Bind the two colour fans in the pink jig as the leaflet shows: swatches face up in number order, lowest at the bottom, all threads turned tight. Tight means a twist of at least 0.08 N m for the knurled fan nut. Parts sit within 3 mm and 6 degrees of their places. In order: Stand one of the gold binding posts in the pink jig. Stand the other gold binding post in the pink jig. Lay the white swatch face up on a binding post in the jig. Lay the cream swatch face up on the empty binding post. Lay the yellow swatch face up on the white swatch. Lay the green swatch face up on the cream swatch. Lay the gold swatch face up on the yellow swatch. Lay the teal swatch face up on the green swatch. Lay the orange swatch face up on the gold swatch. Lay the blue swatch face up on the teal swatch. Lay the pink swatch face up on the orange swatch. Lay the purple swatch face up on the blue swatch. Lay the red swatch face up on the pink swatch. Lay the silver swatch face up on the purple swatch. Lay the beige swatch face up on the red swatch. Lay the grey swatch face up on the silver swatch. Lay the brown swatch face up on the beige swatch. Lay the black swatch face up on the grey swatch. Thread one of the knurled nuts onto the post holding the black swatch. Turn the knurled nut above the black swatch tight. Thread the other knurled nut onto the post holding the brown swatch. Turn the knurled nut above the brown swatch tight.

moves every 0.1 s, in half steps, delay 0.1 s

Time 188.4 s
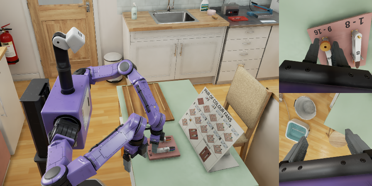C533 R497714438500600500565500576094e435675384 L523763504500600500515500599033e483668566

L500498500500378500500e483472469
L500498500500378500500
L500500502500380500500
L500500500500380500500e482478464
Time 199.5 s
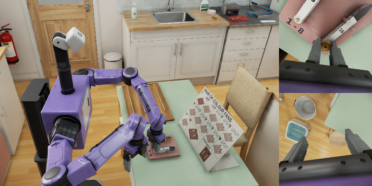C533 R497714438500600500565500576094e435675384 L524763505500600500570500429025e487686577

hold
hold
hold
hold
L498500500500492500500
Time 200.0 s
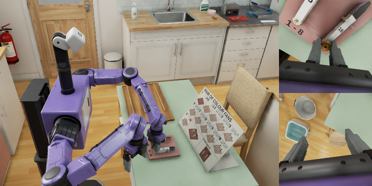C533 R497714438500600500565500576094e435675384 L524763504500600500569500427024e487686577

L498500500500486500500
L500500500500484500500
L500500500500486500518
hold
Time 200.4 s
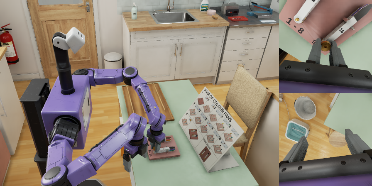C533 R497714438500600500565500576094e435675384 L523763504500600500573500432024e487685577

hold
hold
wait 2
L494478513
L489460529500498500500e495476538
